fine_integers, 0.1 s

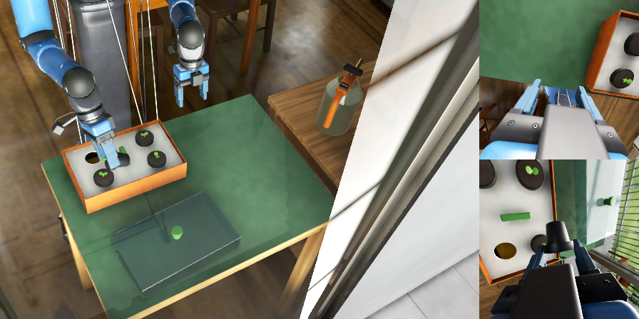R 463 -143 156, 43 13 -89, 87 19 45, 54. L 308 159 141, 12 1 -99, 8 -100 0, 70. Base. Camera 1316 -313 1239, -52 36 -77, 43 89 12
46348,-14295,15632,17588,22084,5588,5423,30761,15921,14097,-31251,-1198,-1889,7032,0,0,0

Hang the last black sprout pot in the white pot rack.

45241,-14544,15804,15558,22441,5230,4431,30757,15924,14100,-31254,-1199,-1897,7031,-3,-10,-1
